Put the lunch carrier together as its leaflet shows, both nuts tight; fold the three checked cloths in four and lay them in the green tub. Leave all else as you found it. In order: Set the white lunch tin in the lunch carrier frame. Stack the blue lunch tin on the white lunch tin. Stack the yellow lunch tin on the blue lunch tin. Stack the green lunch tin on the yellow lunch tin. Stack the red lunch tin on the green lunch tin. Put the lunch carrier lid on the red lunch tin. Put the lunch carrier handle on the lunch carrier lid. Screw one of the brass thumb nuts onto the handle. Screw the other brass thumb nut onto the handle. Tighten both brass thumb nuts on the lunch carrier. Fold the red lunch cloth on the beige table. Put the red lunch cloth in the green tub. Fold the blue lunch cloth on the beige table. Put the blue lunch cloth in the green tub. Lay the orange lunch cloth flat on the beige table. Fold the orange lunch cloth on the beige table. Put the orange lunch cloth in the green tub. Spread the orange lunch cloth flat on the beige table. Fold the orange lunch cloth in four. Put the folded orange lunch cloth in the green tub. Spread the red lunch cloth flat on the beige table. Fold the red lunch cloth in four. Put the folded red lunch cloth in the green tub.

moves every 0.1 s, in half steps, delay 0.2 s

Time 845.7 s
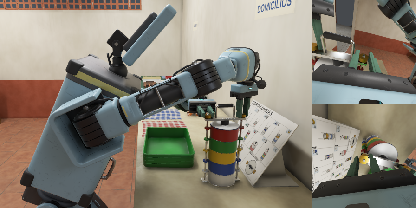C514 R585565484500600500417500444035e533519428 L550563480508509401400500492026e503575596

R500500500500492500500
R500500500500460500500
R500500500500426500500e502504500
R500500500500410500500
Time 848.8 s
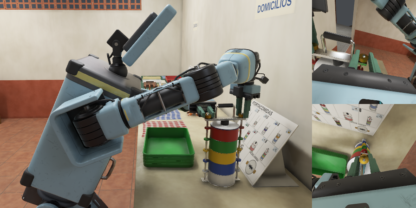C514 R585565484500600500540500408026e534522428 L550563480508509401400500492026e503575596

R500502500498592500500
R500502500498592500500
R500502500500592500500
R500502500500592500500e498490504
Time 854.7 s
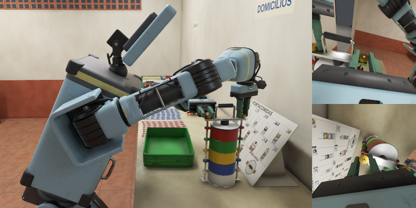C514 R585565484500600500418500443027e533519428 L550563480508509401400500492026e503575596

R500502500500500500510
R500500500500500500508
R500500500
hold
R500500500500492500500
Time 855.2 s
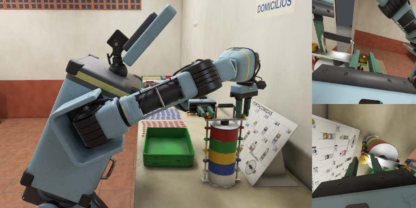C514 R585565484500600500418500443035e533519428 L550563480508509401400500492026e503575596

R500500500500460500500
R500500500500426500500
R500500500500412500500
R500500500500408500500e502502502
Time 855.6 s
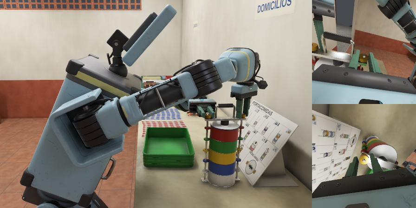C514 R585565484500600500431500428035e533520428 L550563480508509401400500492026e503575596

R500500500500408500500
R500498500500408500500
R500500500500408500500
R500500500500408500500e502502502
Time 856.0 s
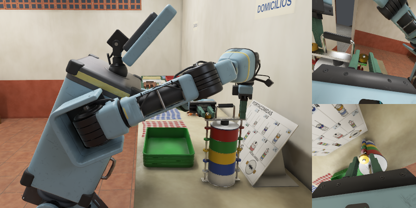C514 R585565484500600500493500400035e534522428 L550563480508509401400500492026e503575596

R500502500500408500500
R500500500500408500500
R500500498500408500500
R500500500500414500500
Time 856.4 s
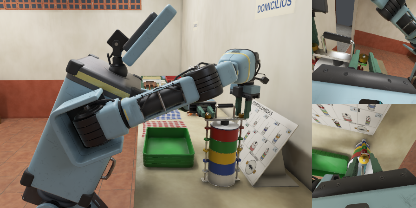C514 R585565484500600500559500419035e535523428 L550563480508509401400500492026e503575596

R500500500500446500500
R500500500500482500500
R500500500
R500500500500500500500
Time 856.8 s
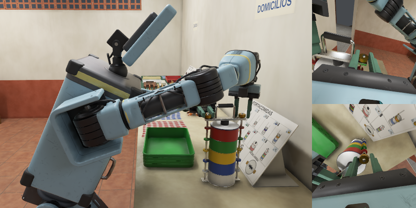C514 R585565484500600500590500457035e535525428 L550563480508509401400500492026e503575596

R500500500500500500481
hold
hold
hold
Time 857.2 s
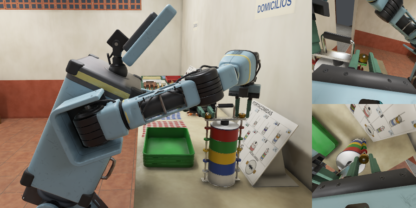C514 R585565484500600500590500457026e535525428 L550563480508509401400500492026e503575596

hold
R500502500
R500502500500520500500e500492504
R500502500500558500500
R500502500500584500500
R500502500498592500500e498492506
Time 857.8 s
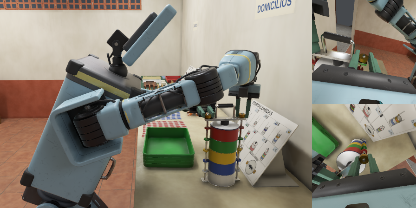C514 R585565484500600500588500452025e535524428 L550563480508509401400500492026e503575596

R500502500498594500500
R500502500500594500500
R500502500500572500500
R500502500500534500500
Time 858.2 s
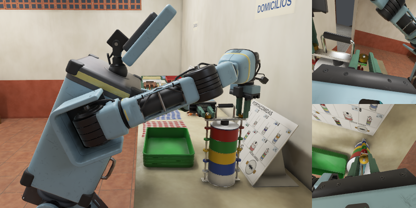C514 R585565484500600500540500408025e534522428 L550563480508509401400500492026e503575596

hold
hold
R500502500500538500500e498492502
R500502500500578500500
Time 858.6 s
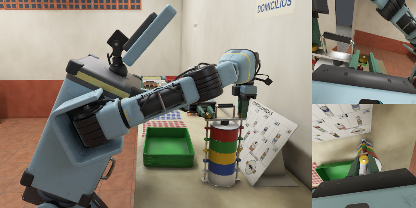C514 R585565484500600500508500400025e534522428 L550563480508509401400500492026e503575596

R500502500498592500500
R500502500498592500500e496492504
R500502500500594500500
R500502500500586500500
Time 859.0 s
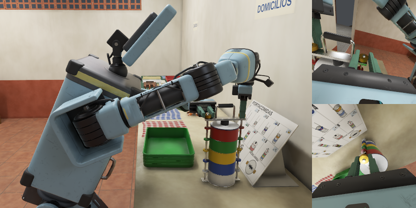C514 R585565484500600500456500410025e534520428 L550563480508509401400500492026e503575596

R500502500500554500500
hold
R500502500500504500500
hold
